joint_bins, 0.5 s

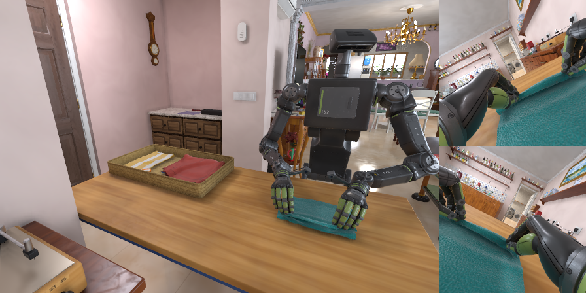R joints 12 19 -28 92 -19 -19 53, 579 -108 840, 62 29 -73, 75 4 66, 0, tips 15 40 125, 21 47 125, 3 52 127, -13 47 122, -28 49 109. L joints 27 24 -57 89 -41 -36 92, 580 42 839, 62 -28 -73, -75 4 -66, 0, tips 15 -42 124, 22 -50 126, 4 -52 126, -13 -47 122, -28 -49 109. Torso joints 446. Base. Camera 1284 -21 1295, -85 -44 -31, -46 89 -1

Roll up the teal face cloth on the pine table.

127 127 130 127 126 131 128 0 128 128 128 128 128 128 128 128 128 128 128 128 128 128 128 126 127 129 126 121 130 132 0 128 128 128 128 128 128 128 128 128 128 128 128 128 128 128 128 128 128 128
